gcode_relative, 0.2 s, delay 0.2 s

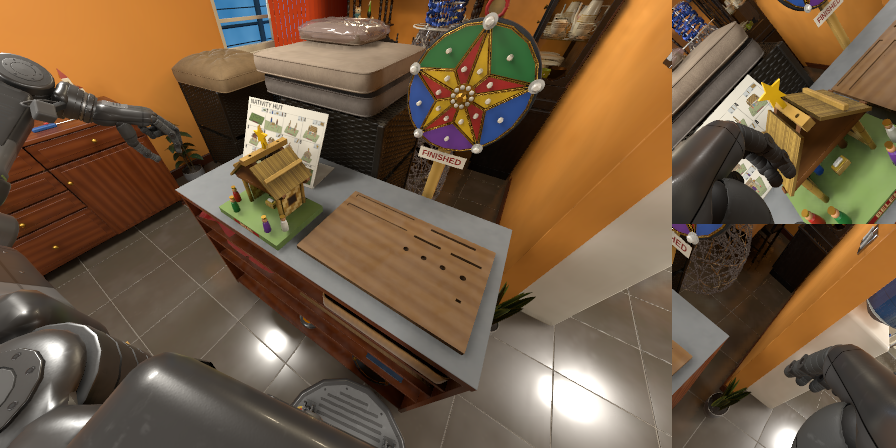R 381 -395 462, 0 0 -100, 98 -17 0, 96, tips 15 -12 123, 21 106 124, 4 106 125, -13 107 122, -28 104 102. L 417 617 320, 17 -12 -98, -80 56 -21, 38, tips 15 -20 124, 24 -73 125, 6 -74 125, -10 -40 66, -21 -39 59. Base. Head 20 46. Camera 72 29 609, 64 24 -73, 34 -94 0

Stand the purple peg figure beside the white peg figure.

M2
